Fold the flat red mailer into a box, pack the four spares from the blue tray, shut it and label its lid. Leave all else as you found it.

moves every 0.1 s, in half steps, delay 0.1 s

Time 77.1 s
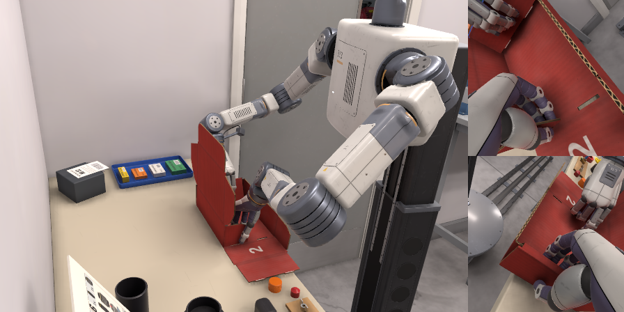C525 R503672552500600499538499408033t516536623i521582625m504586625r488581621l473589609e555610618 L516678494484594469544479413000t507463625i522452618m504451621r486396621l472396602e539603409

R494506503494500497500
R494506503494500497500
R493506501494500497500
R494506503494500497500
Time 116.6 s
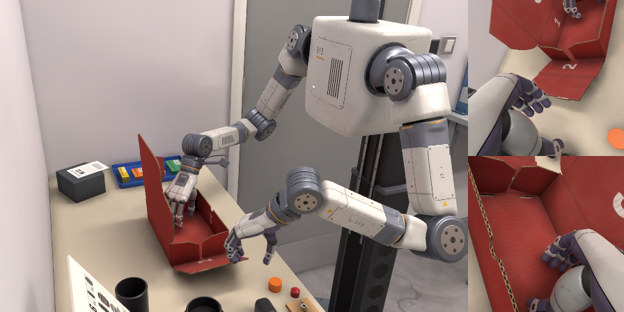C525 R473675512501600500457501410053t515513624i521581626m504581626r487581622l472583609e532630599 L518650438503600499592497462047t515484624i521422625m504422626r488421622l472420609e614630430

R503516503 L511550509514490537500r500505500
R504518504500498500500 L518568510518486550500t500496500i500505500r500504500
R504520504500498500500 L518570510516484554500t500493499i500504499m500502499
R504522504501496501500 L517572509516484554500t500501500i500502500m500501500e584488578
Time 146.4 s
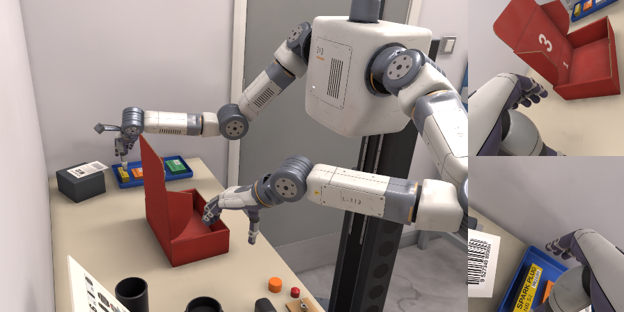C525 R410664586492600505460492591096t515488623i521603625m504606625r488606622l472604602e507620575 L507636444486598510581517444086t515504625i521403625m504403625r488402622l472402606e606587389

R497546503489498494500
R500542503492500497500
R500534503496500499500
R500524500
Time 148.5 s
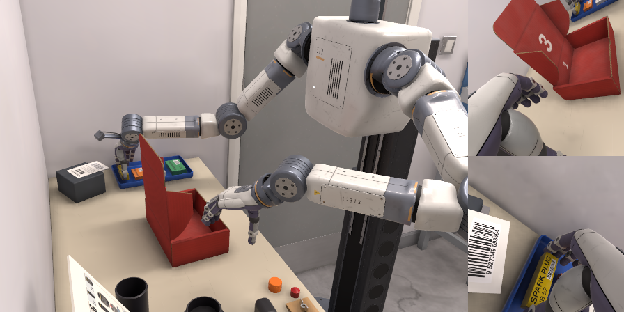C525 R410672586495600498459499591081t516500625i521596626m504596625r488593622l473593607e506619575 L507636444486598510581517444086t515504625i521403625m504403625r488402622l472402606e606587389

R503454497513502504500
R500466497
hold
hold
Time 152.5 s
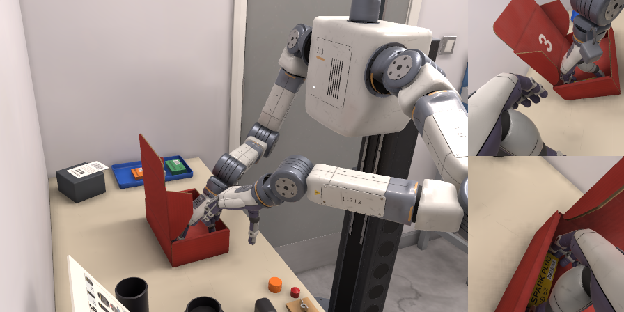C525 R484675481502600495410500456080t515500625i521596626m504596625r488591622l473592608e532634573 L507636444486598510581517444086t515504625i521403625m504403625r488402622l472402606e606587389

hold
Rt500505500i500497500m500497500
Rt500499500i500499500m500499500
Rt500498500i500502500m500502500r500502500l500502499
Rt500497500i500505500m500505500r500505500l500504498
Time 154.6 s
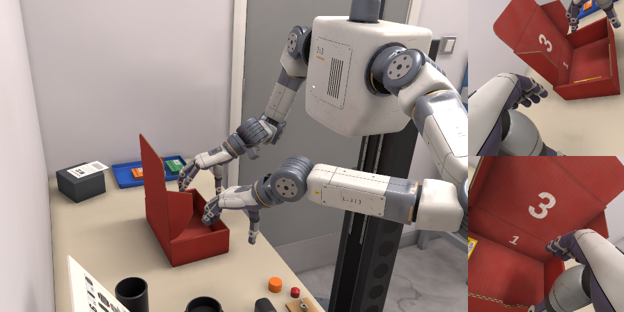C525 R483650518474597496405474485095t515491624i521602625m504602626r488602622l472602604e543632602 L507636445486598510581518445086t515504625i521403625m504403625r488402622l472402606e606587389

R439502621500548506500e515486544
R432504619501550504500e508490531
R425504615501552504500e498492518
R419506609500552503500e489496503
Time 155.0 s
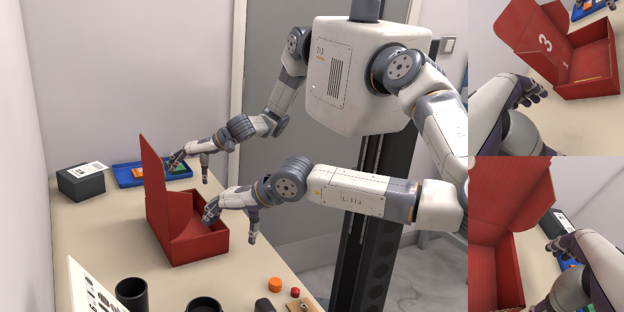C525 R470651541471596504406471516095t515492624i521602625m504602626r488602622l472602604e545629609 L507636444486598510581517444086t515504625i521403625m504403625r488402622l472402606e606587389

R412508605499554499500e478500488
R407510599497556497500e466504474
R402510598497558494500e454502464
R400512595497558494500e443500458
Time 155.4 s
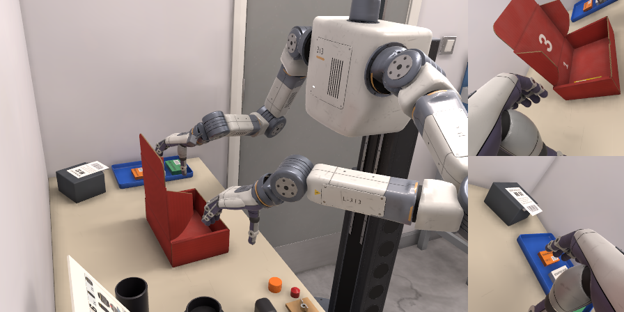C525 R453653562476596513418473550095t515492624i521602625m504602626r488602622l472602604e539630605 L507636444486598510581517444086t515504625i521403625m504403625r488402622l472402606e606587389

R400512595497556494500e434494455
R398512596497556497500e427488454
R400512595496556496500e417480452
R398516596494558494500e407470451
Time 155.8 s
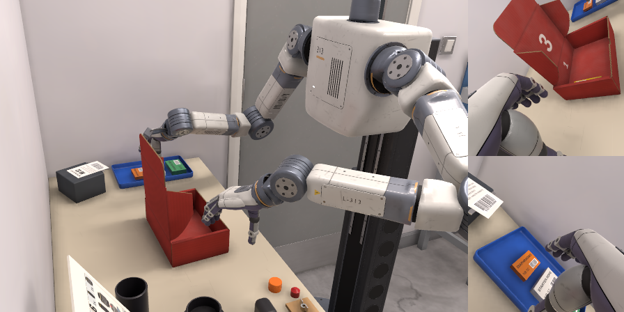C525 R436655578484597517437477574095t515492624i521602625m504602626r488602622l472602604e529629599 L507636444486598510581517444086t515504625i521403625m504403625r488402622l472402606e606587389

R417532578489548491500
R447554552482530490500
R476558524480512491500
R493536507
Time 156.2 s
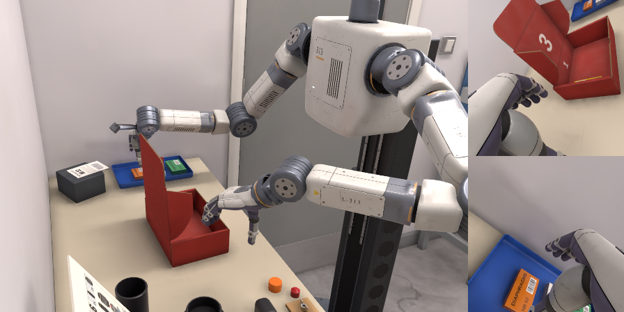C525 R422663591495599511459488591095t515492624i521602625m504602626r488602622l472602604e515623590 L507636444486598510581517444086t515504625i521403625m504403625r488402622l472402606e606587389

R497510500496500499500
L500500500
hold
R500504500t500504500i500496500m500496500r500496499l500496502
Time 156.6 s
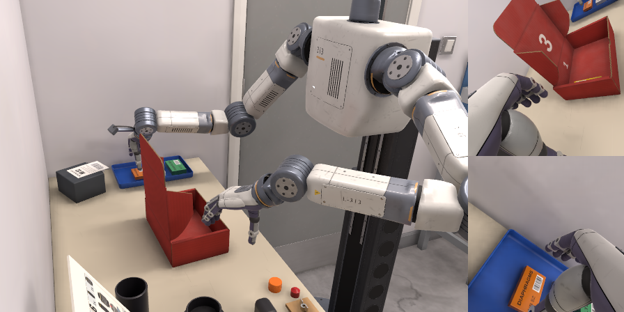C525 R422665591497600507460492591095t515492624i521602625m504602626r488602622l472602604e514623589 L507636444486598510581517444086t515504625i521403625m504403625r488402622l472402606e606587389

R501520501494500497500t500507502i500497501m500498500
R500538503490500496500t500504500i500498500m500497500
R499546501489498494500t500507502i500496501
R499544501490498496500t500517502i500490501m500495500
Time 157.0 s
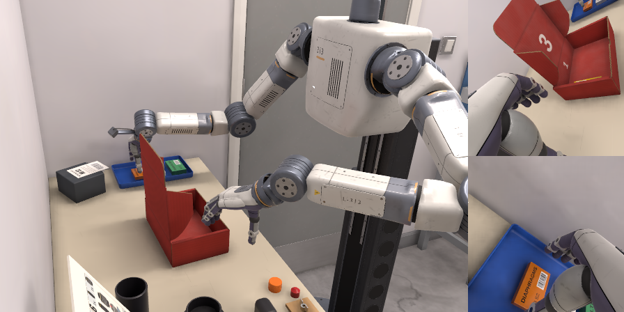C525 R422670591499600503460496591086t515498626i521598626m504599625r488598621l472598605e514623589 L507636445486598510581517444086t515504625i521403625m504403625r488402622l472402606e605587389

R500536500t501500500i500501500m500499500
R500528500t500507500i500498500m500497500
R501516499t500490498i500504499m500499500r500495500l500496502
R500506500t500498500i500499500r500500501l499500500
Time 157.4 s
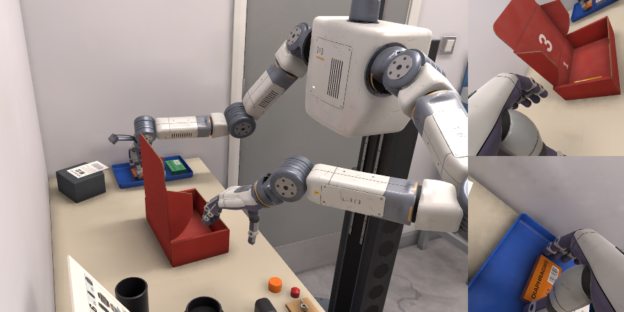C525 R422677591500600500459500591074t515506627i521594627m504595625r488598621l472598606e514623588 L507636445486598510581517444086t515504625i521403625m504403625r488402622l472402606e605587389

Rt500491498i500504499m500503500l500501500
Rl500502499
R500500500
Rt500507499i500491499m500488499r500489500l500491503
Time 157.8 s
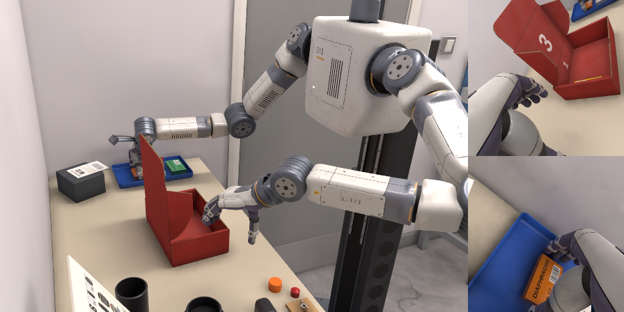C525 R422677591500600500459500591086t515497625i521598626m504598626r488598622l472598606e514623588 L507636445486598510581517444086t515504625i521403625m504403625r488402622l472402606e605587389

Rt500511500i500490500m500488500l500492503
Rt500511500i500490500m500488500r500490499l500493503
Rt500511500i500490500m500495500r500490499l500492501
Rt500502500i500500499m500499500r500496500l500495500
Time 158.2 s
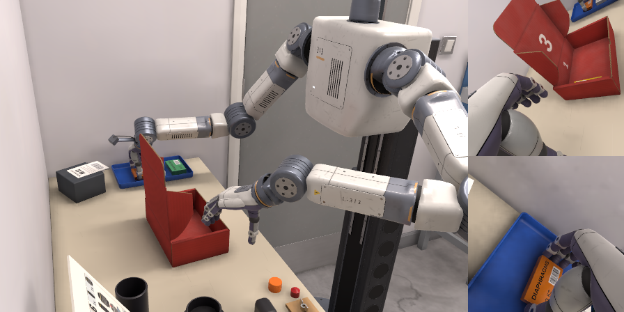C525 R422677591500600500459500591067t515505625i521587626m504586625r488586622l472589609e514623588 L507636445486598510581517444086t515504625i521403625m504403625r488402622l472402606e605587389

Rt500507500i500500499r500499500
Rt500512500i500498500m500499500l500501500
hold
R500496500t499512499i500493500m501494499l500498500
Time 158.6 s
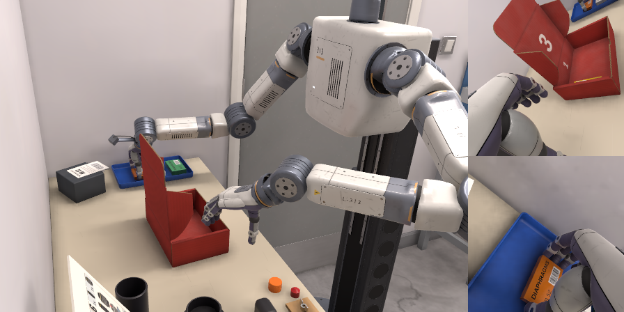C525 R422677591500600500459500591066t516506625i521588625m504587625r487586622l472585609e514623588 L507636445486598510581517444086t515504625i521403625m504403625r488402622l472402606e605587389

R500488500i500493500l500497500
R500474500501500501500
R500462500506500503500t499512500
R501454499510500504500
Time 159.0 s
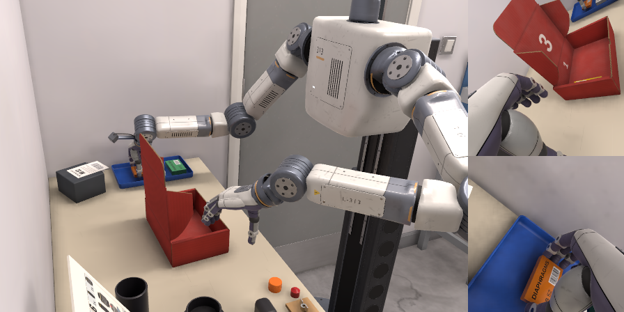C525 R422673591499600501459498591065t515506624i521586625m504586625r487586621l473583609e514623588 L507636445486598510581517444086t515504625i521403625m504403625r488402622l472402606e605587389

R501452499513500504500
R501462499510500504500
R500478500
hold
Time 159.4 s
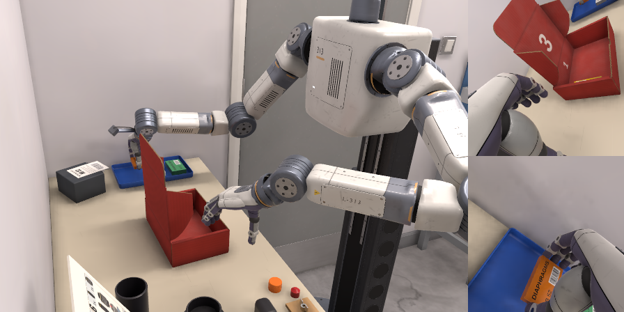C525 R422665591496600507459492591065t515506624i521586625m504586625r487586621l473583609e514623589 L507636444486598510581517444086t515504625i521403625m504403625r488402622l472402606e605587389

hold
hold
R512470486514494506500e513504513
R530444468525484512500e528512523
R560444439521468513500e559524535
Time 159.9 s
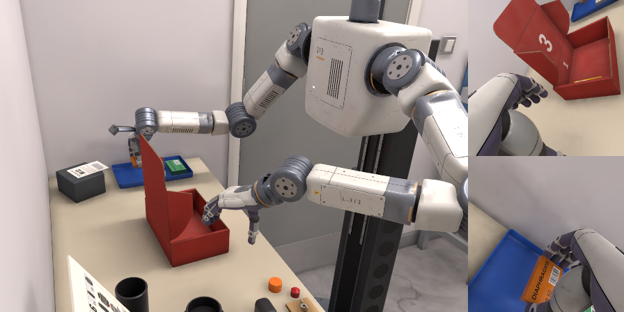C525 R422664591495599510458489590065t515506624i521586625m504586625r487586621l473583609e515624590 L507636445486598510581517444086t515504625i521403625m504403625r488402622l472402606e605587389

R585466421511454509500e579530541
R599482407506446506500e587528547
R602486404504442504500e581520546
R600486403504442504500e574512545
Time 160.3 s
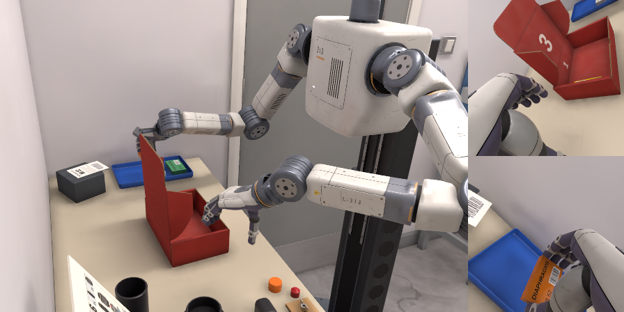C525 R436655578484597518438476574065t515506624i521586625m504586625r488586621l473583609e527628597 L507636444486598510581517444086t515504625i521403625m504403625r488402622l472402606e605587389

R599486404504444504500e564504543
R598488405503444506500e555500539
R596488404503444503500e545498535
R593490401501444501500e534498523
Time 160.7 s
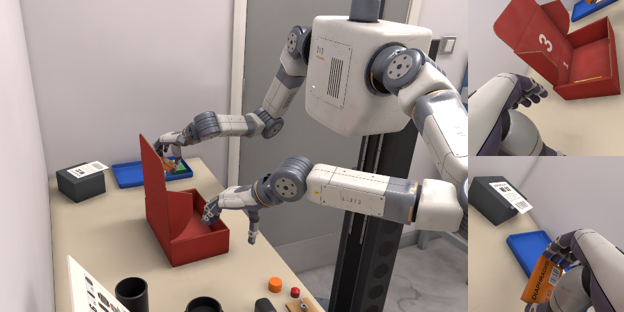C525 R457652557473596512414471542065t515506624i521586625m504586625r488586621l473583609e542630607 L507636444486598510581517444086t515504625i521403625m504403625r488402622l472402606e605587389

R586490394500446500500e521500510
R578496391500448497500e511504495
R571496387500450497500e502508482
R565500384500452494500e493512470
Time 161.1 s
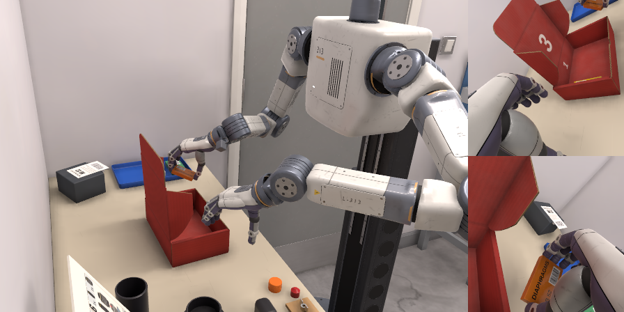C525 R472651539471596504405470512065t515506624i521586625m504586625r488586621l473583609e545630608 L507636445486598510581517444086t515504625i521403625m504403625r488402622l472402606e605587389

R560500381499452493500e485514459
R541502379500454489500e471516444
R522506376502458487500e457514427
R499508376504464485500e443508413
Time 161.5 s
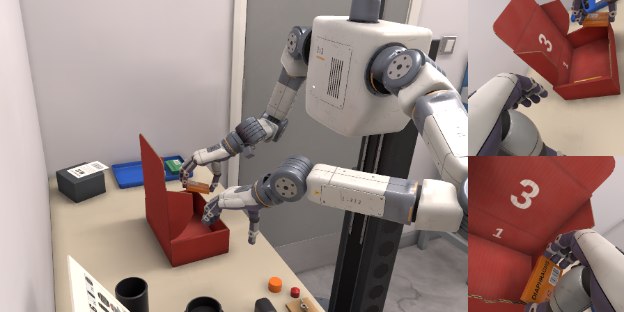C525 R484651513476597495405476478065t515506624i521586625m504586625r488586621l473583609e540633596 L507636445486598510581517444086t515504625i521403625m504403625r488402622l472402606e605587389

R485514381505468482500
R477532402506474480500
R478554429506482480500
R482572462506492483500t501512500m499495500r501498500
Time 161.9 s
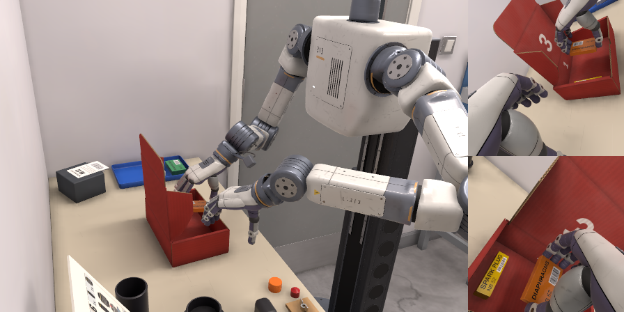C525 R482655492489599496410488459065t515506624i521586625m504586625r488586621l473583609e531633581 L507636444486598510581517444086t515504625i521403625m504403625r488402622l472402606e605587389

R488580484504498485500
R493578498504500487500
R494570500504500490500
R497554500
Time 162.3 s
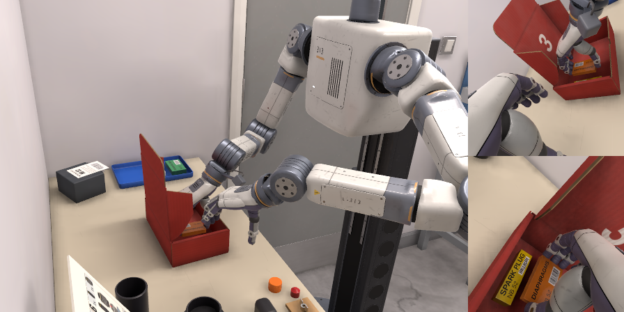C525 R481668488498600499410498456065t516506624i521586625m503586625r488586622l473583609e531633578 L507636445486598510581517444086t515504625i521403625m504403625r488402622l472402606e605587389

R500540500
R501522501
hold
hold
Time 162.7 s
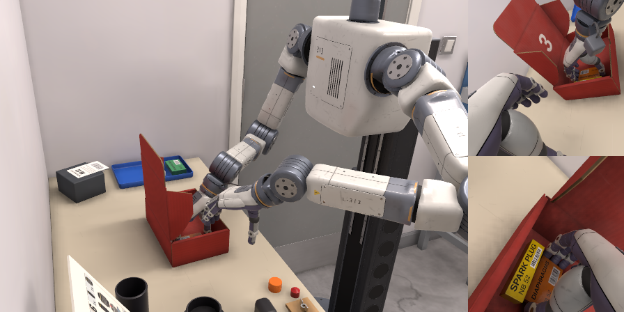C525 R480677488500600500410500456065t516506624i521586625m503586625r488585622l473583609e532634577 L507636444486598510581517444086t515504625i521403625m504403625r488402622l472402606e605587389

hold
hold
R499500499t499512500m501495499
hold
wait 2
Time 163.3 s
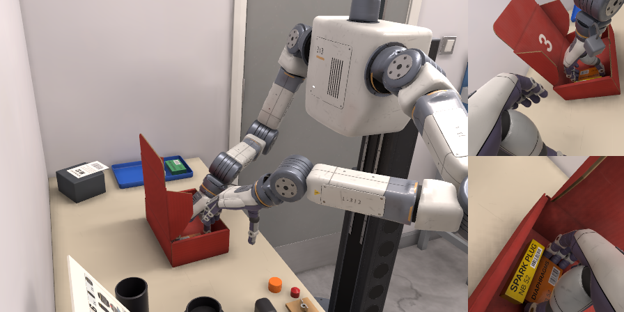C525 R480677488500600500410500456065t515506625i521586625m504586625r488585621l473583609e532634577 L507636445486598510581517444086t515504625i521403625m504403625r488402622l472402606e605587389

Rt500506500i500497500m500498500r500499500
Rt501500500i500501500m499500500r499500500
Rt500498500i500502500m500502500r500502500l500502500
Rt500496500i500504500m500504500r500505500
Rt499493500i500508500m501509500r500509500l500509499
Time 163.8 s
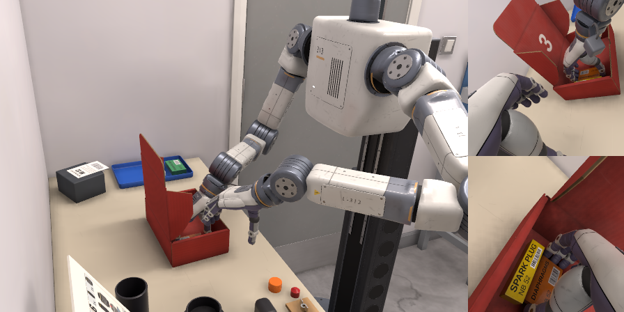C525 R480677488500600500410500456070t516503624i521589625m504588625r488588622l472584609e532634577 L507636445486598510581517444086t515504625i521403625m504403625r488402622l472402606e605587389

Rt499495500m500507500l500509498
Ri500503500
Rl500504498
R500482500t500501500e490498504
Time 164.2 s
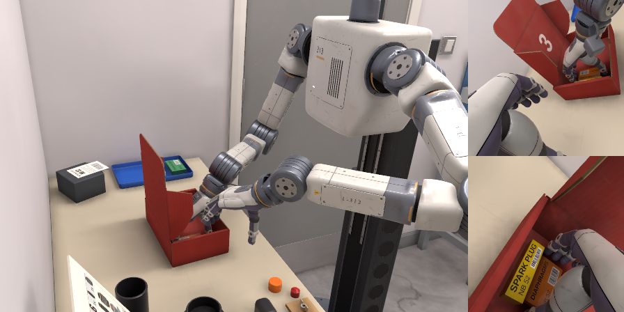C525 R480677488500600500410500456082t515498624i521595625m504595625r488595622l473591609e532634577 L507636445486598510581517444086t515504625i521403625m504403625r488402622l472402606e605587389

R501452501499500501500e486496505
R503416503496500507500e487494510
R508392506493500515500e494496511
R515394530493506521500e508500531
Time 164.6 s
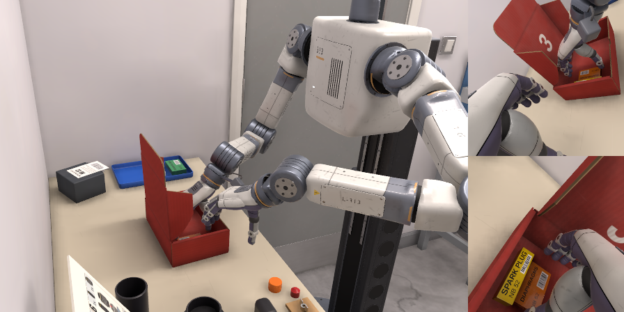C525 R480666488497600498410496456081t515499624i521595625m504595625r488595622l473593608e530633578 L507636444486598510581517444086t515504625i521403625m504403625r488402622l472402606e605587389

R524420571491518522500e530504563
R525452609491528522500
R521474633493536521500
R502488637495540518500
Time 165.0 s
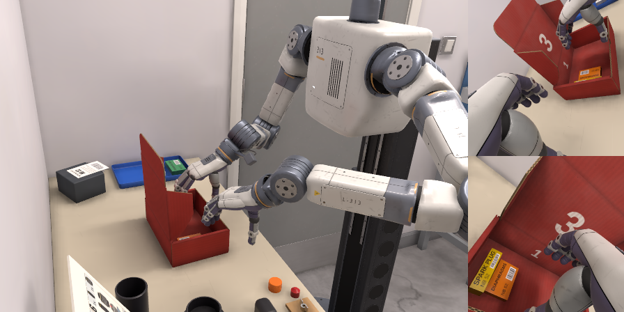C525 R484651502481598493407480469081t515499624i521595625m504595625r488595622l473593608e535634588 L507636444486598510581518445086t515504625i521403625m504403625r488402622l472402606e606587389

R475498635498544513500e544484580
R450502629501548510500e523482561
R437502625501550507500e513484545
R435504622501552504500e508488531
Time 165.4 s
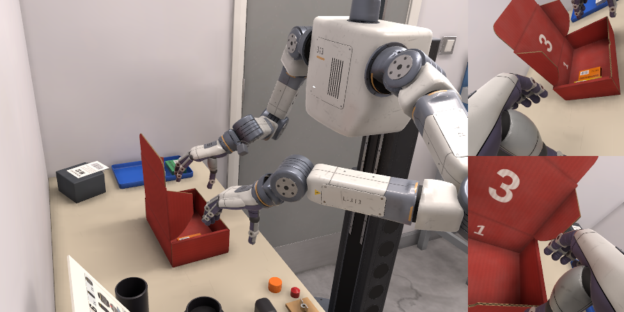C525 R476650531471596500404471501081t515499624i521595625m504595625r488595622l473593608e544630607 L507636444486598510581518445086t515504625i521403625m504403625r488402622l472402606e606587389

R433506623501554501500e504490521
R432508622500556500500e497494508
R429510622499558499500e492498500
R428512618497560497500e482502490
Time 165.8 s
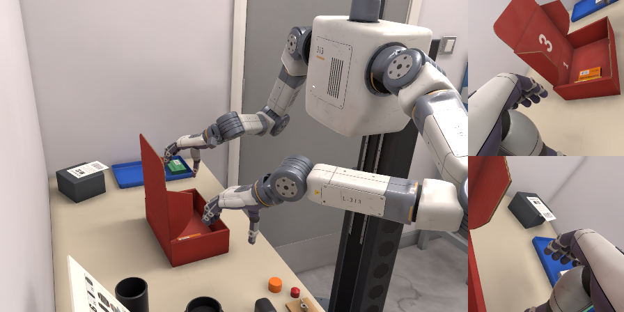C525 R465651552472596509410471531081t515499624i521595625m504595625r488595622l473593608e545629610 L507636445486598510581517444086t515504625i521403625m504403625r488402622l472402606e606587389

R428512618497560494500e473502481
R426512619497562494500e464502477
R426514619497562494500e455500474
R426516619494562494500e444496471
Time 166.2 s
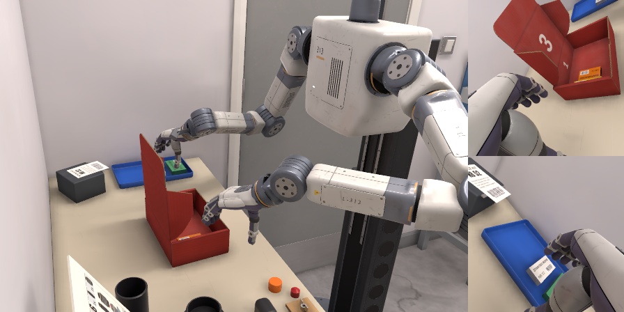C525 R451654575481597516429475565081t515499624i521595625m504595625r488595622l473593608e540629607 L507636445486598510581517444086t515504625i521403625m504403625r488402622l472402606e605587389

R428518618493562493500e437490469
R438532599489552491500
R459556564483532488500
R481560532480514488500
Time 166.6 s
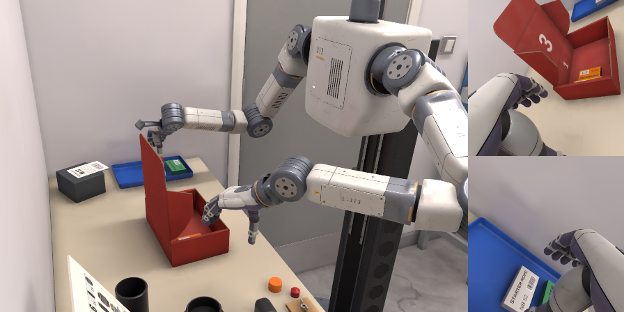C525 R438659596492599515457483589081t515499624i521595625m504595625r488595622l473593608e529628602 L507636445486598510581517444086t515504625i521403625m504403625r488402622l472402606e605587389

R496536510
hold
hold
hold
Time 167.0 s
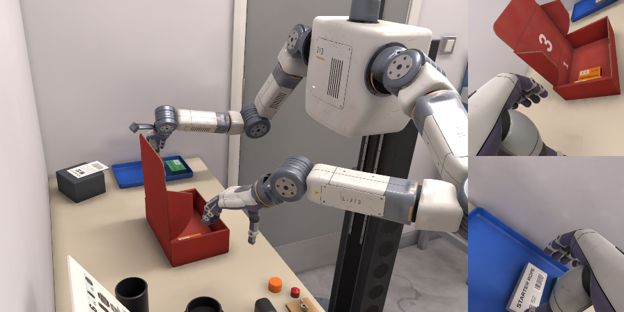C525 R437665598497600508459492591081t515499624i521595625m504595625r488595622l473593608e527628599 L507636445486598510581517444086t515504625i521403625m504403625r488402622l472402606e605587389

R499520501494500497500t500494500i500506500m500506500r500506500l499508496
R497540503489500497500t500492499i500507500m500508500r500508500l499509496
R499548501487500496500l499508496
R500544500490498496500t500497500i500502500r500503500
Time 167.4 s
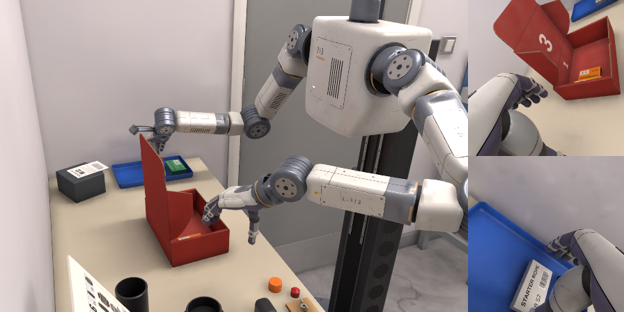C525 R437670598498600503459496591094t515493624i521601625m504602625r488602622l473599605e528628599 L507636445486598510581517444086t515504625i521403625m504403625r488402622l472402606e605587389

R500536500
R500530500
R500518500
hold
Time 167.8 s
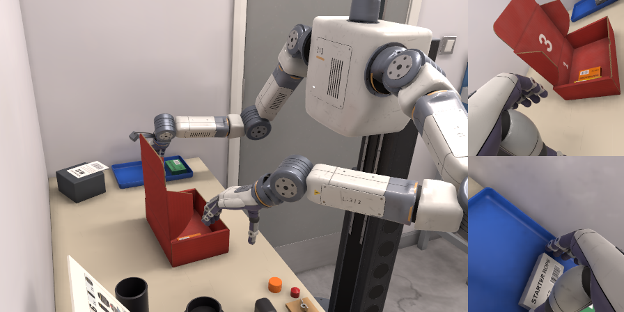C525 R437677598500600500458500591096t515491624i521603625m504603625r488603622l473599605e528629598 L507636445486598510581517444086t515504625i521403625m504403625r488402622l472402606e605587389

hold
hold
Rt500514501i500488500m500488500r500488500l500489504
Rl500488504
Rt500511500i500490500m500488500r500489500l499494502
